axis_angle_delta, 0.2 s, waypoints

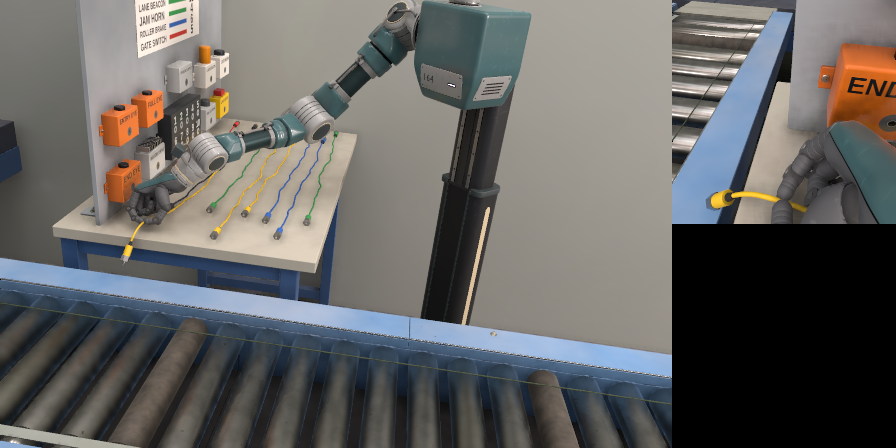R 742 -221 861, 42 35 -84, 62 -78 -1, 0, tips 18 37 107, 19 51 108, 7 45 64, -10 42 57, -22 42 52. Base. Camera 1139 989 1486, -56 -71 -43, -81 58 9

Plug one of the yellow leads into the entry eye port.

position: 0.1 0.0 1.0; rotation: 0.80 -0.60 0.02 0.1; thumb: 0.0 0.3 -0.2; index: 0.1 -0.3 -0.2; middle: 0.0 -0.1 0.3; ring: 0.0 -0.1 0.3; little: 0.1 -0.1 0.2
base: 0.0 0.0 0.0
